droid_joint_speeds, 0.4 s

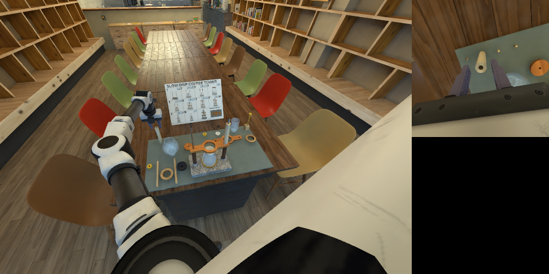R joints -13 87 93 46 92 75 -11, 956 -129 878, 16 -6 -98, -38 -93 0, 40. Torso joints 670. Base. Head -32 46. Camera 238 -43 1463, 59 -37 -72, -53 -85 0

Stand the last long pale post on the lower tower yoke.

[0.03, -0.09, 0.03, -0.06, 0.03, -0.09, 0.02, 0.63, 0.000, 0.000, 0.000, 0.000, 0.00, 0.00]
